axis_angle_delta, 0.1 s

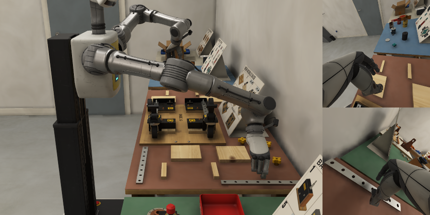R 710 -500 860, 0 0 -100, -2 -100 0, 17, tips 16 27 123, 17 74 124, 7 47 80, -11 43 72. L 431 482 1073, 28 4 -96, 62 -77 14, 36, tips 14 -24 134, 25 -77 135, 6 -77 135, -11 -77 131. Base. Camera 390 -1622 1508, -3 94 -33, 100 3 -2

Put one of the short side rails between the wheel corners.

right position: 0.0 0.0 0.0; gripper: 2.1; thumb: -0.1 -0.3 0.0; index: -0.1 0.2 0.0; middle: 0.0 0.0 0.0; ring: 0.0 0.0 0.0
left position: 0.0 0.0 0.0; gripper: 3.6; thumb: 0.0 0.1 0.0; middle: 0.0 0.1 0.0; ring: 0.0 0.0 0.0
base: 0.0 0.0 0.0
